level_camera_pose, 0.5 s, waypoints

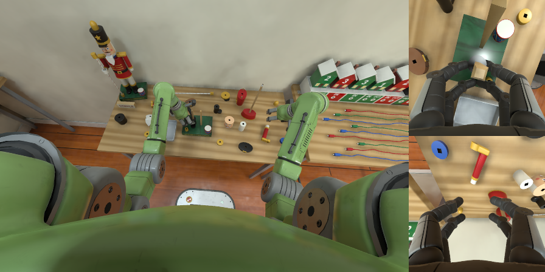R 360 648 413, 1 92 39, -100 0 3, 48, tips 19 -32 147, 18 32 147, -18 32 147, -18 -32 147. L -82 719 438, 33 94 5, 17 -1 -99, 27, tips 18 22 147, 18 -22 146, -18 -7 142, -18 7 142. Base. Camera 802, 0 90 43, 100 0 0
R590662353501592539400500503048t500500500i500500500m500500500r500500500 L480680359533594505517499401027t500500500i500500500m500500500r500500500 B500500500

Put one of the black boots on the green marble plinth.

R590662353501592540400500502049t500499500 L480683359533594506519499402013t500488496i500516495m500502499r500498499
